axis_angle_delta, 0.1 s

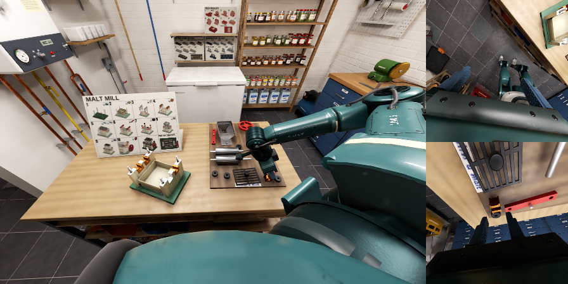R 268 -426 71, -23 -42 -88, 88 -48 0, 39. L 298 271 368, 0 0 -100, 0 -100 0, 110. Base. Head -32 43. Camera 100 -44 555, 62 -39 -68, -53 -85 0

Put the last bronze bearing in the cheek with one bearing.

right position: 0.0 0.0 -0.7; rotation: 0.60 -0.13 0.79 0.2
left position: 0.0 0.0 0.0
base: 0.0 0.0 0.0
head: 0.2 0.0
